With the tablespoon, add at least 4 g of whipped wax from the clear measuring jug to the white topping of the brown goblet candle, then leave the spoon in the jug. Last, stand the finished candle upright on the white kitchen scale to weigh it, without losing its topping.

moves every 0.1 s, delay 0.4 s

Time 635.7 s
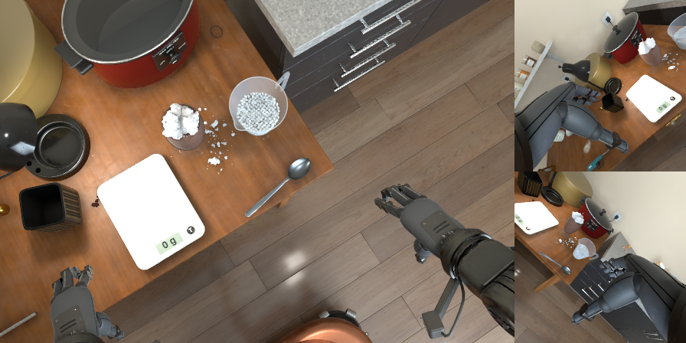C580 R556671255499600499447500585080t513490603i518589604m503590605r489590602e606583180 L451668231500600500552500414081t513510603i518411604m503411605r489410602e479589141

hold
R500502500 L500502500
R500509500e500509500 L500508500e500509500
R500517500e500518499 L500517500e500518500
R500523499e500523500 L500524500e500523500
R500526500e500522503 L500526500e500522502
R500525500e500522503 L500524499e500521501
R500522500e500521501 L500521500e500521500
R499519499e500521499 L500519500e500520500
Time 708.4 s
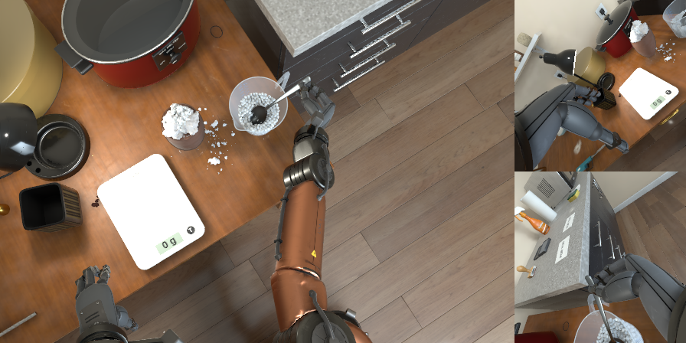C580 R529724330455519587581549531000t513534604i517544605m505542605r490535600e523671213 L451688231500600500552500414081t513510603i518411604m503411605r489410602e479609141

hold
Rt501524487m499489493
hold
hold
Rt501524488m500491494r501499500
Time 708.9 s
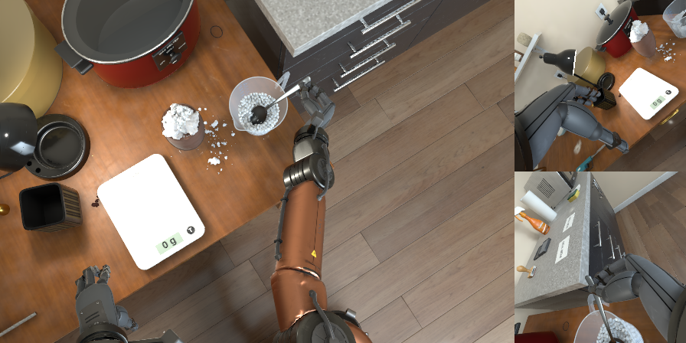C580 R529724330455519587581549531000t513534604i517544605m505542605r490535600e523671213 L451688231500600500552500414081t513510603i518411604m503411605r489410602e479609141

hold
hold
Rm498488493
hold
hold
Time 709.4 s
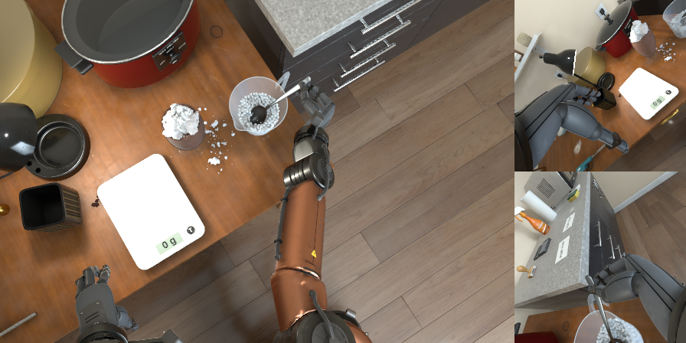C580 R529724330455519587581549531000t513534604i517544605m506542605r490535600e523671213 L451688231500600500552500414081t513510603i518411604m503411605r489410602e479609141

Rm500491495
Rm501492496
hold
Rm499489493
hold
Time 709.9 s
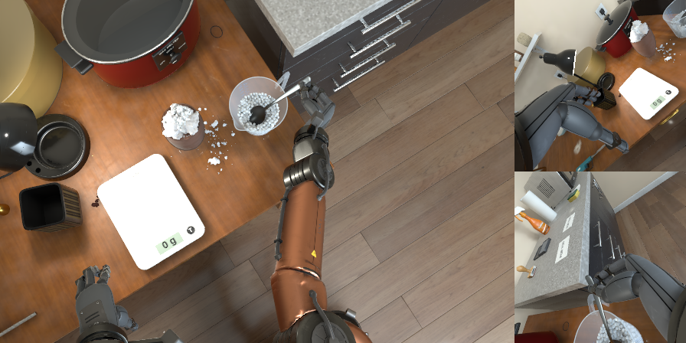C580 R529724330455519587581549531000t513534604i517544605m503541605r491535600e523671213 L451688231500600500552500414081t513510603i518411604m503411605r489410602e479609141

Rm500490494r500499499
Rm501493496
Rm502495497
hold
hold
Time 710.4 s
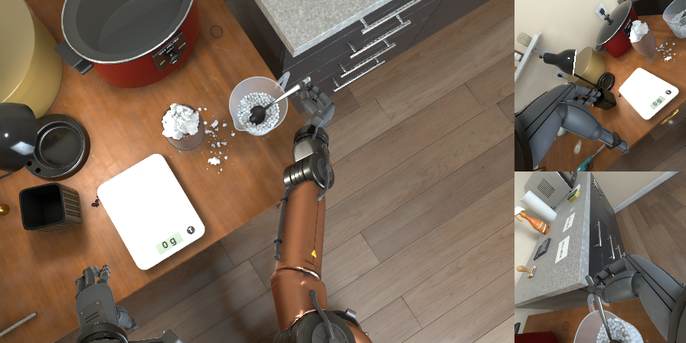C580 R529724330455519587581549531000t513534604i517544605m502541605r491535600e523671213 L451688231500600500552500414081t513510603i518411604m503411605r489410602e479609141

Rm501492495
hold
hold
Rm502493496
hold
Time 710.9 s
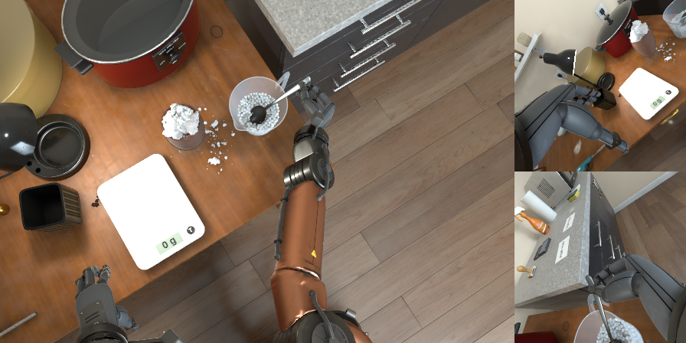C580 R529724330455519587581549531000t513534604i517544605m503542605r491535600e523671213 L451688231500600500552500414081t513510603i518411604m503411605r489410602e479609141

hold
Rm500491495
hold
hold
Rm501493496
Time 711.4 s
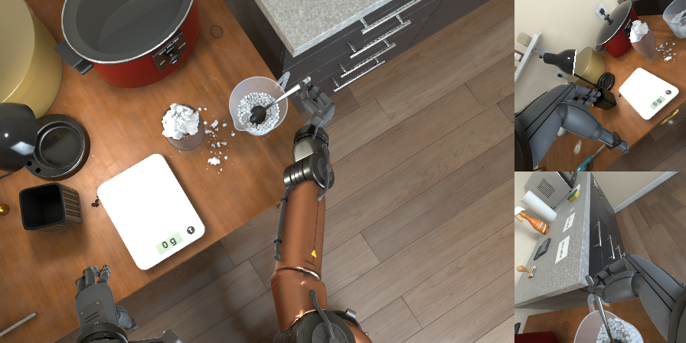C580 R529724330455519587581549531000t513534604i517544605m504542605r491535600e523671213 L451688231500600500552500414081t513510603i518411604m503411605r489410602e479609141

hold
hold
hold
hold
hold
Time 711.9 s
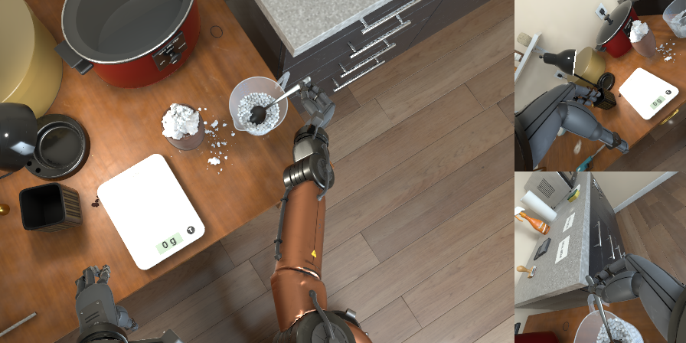C580 R529724330455519587581549531000t513534604i517544605m502541605r491535600e523671213 L451688231500600500552500414081t513510603i518411604m503411605r489410602e479609141

hold
hold
hold
hold
hold
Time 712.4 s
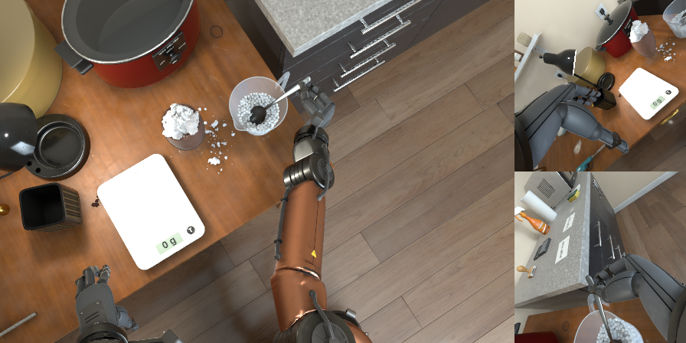C580 R529724330455519587581549531000t513534604i517544605m502541605r491535600e523671213 L451688231500600500552500414081t513510603i518411604m503411605r489410602e479609141

Rt500518492i500489495m502495497
Rt500506498i500496499m501498500r500499500
Rt500499500i500501500m500501500r500501500
Rt500497500i499503500m499503500r500504500
Rt500495500i500505500m499505500r500506500
